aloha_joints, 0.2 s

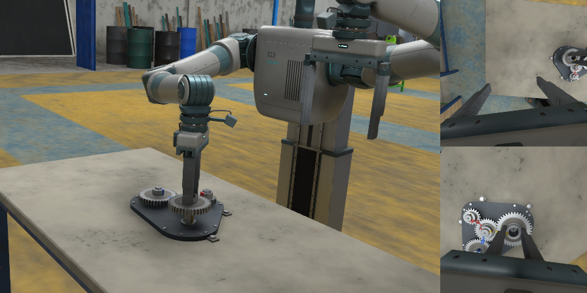R joints 77 -4 -76 66 -108 98 126, 649 124 944, 0 0 -100, 86 52 0, 40. L joints 112 60 -93 88 -79 106 -144, 598 463 1182, 0 -1 -100, 11 -99 1, 128. Torso joints 736. Camera 1454 926 1379, -72 -64 -26, -68 73 7
[1.959, 1.044, -1.619, 1.541, -1.379, 1.857, -2.515, 1.00, 1.352, -0.077, -1.321, 1.154, -1.888, 1.716, 2.206, 0.31, 0.736]

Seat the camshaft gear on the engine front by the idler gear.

[1.959, 1.044, -1.618, 1.542, -1.379, 1.857, -2.514, 1.00, 1.336, -0.076, -1.333, 1.148, -1.900, 1.700, 2.202, 0.23, 0.736]
